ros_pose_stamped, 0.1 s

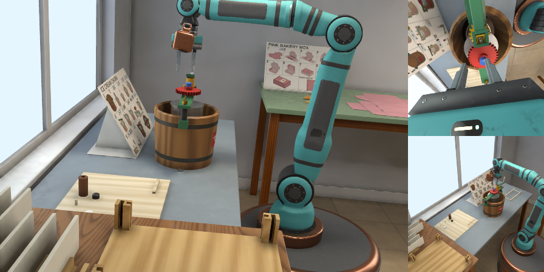R 523 17 348, -2 15 -99, -98 -17 0, 40. Base. Camera 168 1664 645, 15 -94 -31, -98 -18 8
pose: {position: {x: 0.5234, y: 0.0166, z: 0.3483}, orientation: {x: -0.764, y: 0.641, z: 0.059, w: 0.052}}
gripper: {position: 0.0402}
base: {forward: 0.0000, left: 0.0000, turn_left: 0.000}

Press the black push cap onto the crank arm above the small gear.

pose: {position: {x: 0.5399, y: 0.0846, z: 0.3290}, orientation: {x: -0.787, y: 0.613, z: 0.052, w: 0.052}}
base: {forward: 0.0000, left: -0.0001, turn_left: 0.000}
